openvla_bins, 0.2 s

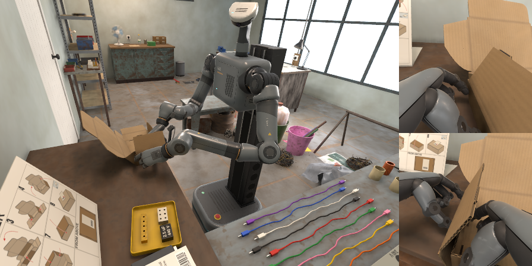R -202 92 987, 24 97 3, -90 24 -36, 82, tips 17 -24 116, 29 105 124, 6 44 75, -13 40 67. L -241 120 925, -40 35 85, 84 -22 49, 41, tips 17 -9 124, 27 -88 125, 6 -44 75, -13 -40 67. Base. Camera 614, 4 -87 -49

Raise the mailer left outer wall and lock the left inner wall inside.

124 124 135 128 128 128 179 128 128 128 128 128 128 128 128 128 128 128 128 131 130 121 129 127 129 61 128 128 128 128 129 127 128 128 128 128 128 128 128 128 128
